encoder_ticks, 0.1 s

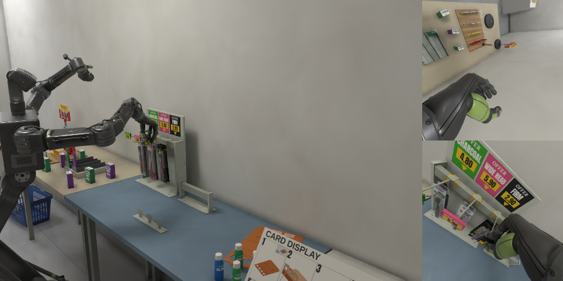R joints 93 25 -76 79 67 -75 37, 619 -78 328, 1 0 -100, 96 29 1, 3, tips 15 34 125, 21 51 126, 5 53 124, -12 51 122, -28 50 109. L joints 135 62 -96 97 40 -115 -151, 458 533 647, 71 69 15, 30 -48 83, 28, tips 15 -25 124, 21 -68 125, 4 -68 125, -13 -69 121, -27 -70 110. Torso joints 446. Base. Camera -7 -2064 863, 43 86 -26, 89 -45 -1
3108,2338,1183,2943,2813,1192,2465,3,15,34,125,21,51,126,5,53,124,-12,51,122,-28,50,109,3584,2750,961,3146,2499,741,335,28,15,-25,124,21,-68,125,4,-68,125,-13,-69,121,-27,-70,110,446,0,0,2048

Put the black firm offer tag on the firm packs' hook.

3108,2337,1183,2943,2812,1192,2465,0,15,42,123,21,50,126,5,53,124,-12,49,121,-28,50,109,3584,2750,961,3146,2499,741,335,28,15,-25,124,21,-69,125,4,-68,125,-13,-69,121,-27,-71,110,446,0,0,2048
